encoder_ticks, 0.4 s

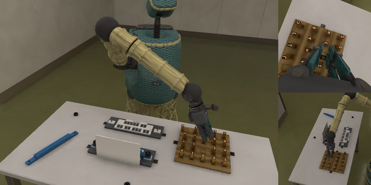R joints 130 9 50 96 139 37 -15, 747 183 988, 14 41 -90, 95 -31 0, 18. Torso joints 543. Base. Camera 1622 -180 1703, -87 4 -49, 3 100 2
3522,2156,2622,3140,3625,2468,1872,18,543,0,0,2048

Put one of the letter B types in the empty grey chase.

3553,2220,2602,3220,3605,2453,1871,0,543,0,0,2048
